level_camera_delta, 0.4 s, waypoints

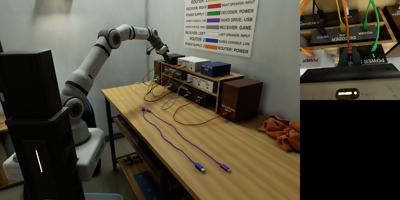R 122 265 1447, 52 82 25, -44 0 90, 11. Base. Camera 491, -1 36 93, 100 3 0

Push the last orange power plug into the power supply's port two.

R497502499502500498489
